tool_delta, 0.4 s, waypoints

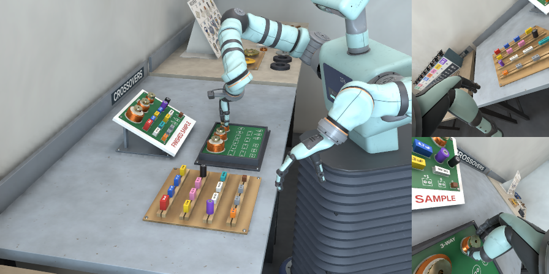R 67 633 1529, 0 100 0, -15 0 99, 30, tips 13 18 105, 17 61 106, 3 60 106. L 209 545 976, 0 100 0, 97 0 25, 81, tips 13 10 103, 18 -89 104, 3 -90 105. Base. Camera 1538, 0 41 91, 100 -1 0

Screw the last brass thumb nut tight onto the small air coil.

R500500500501500399499t500500500i500500500m500500500 L500500500500500499500 B500500500
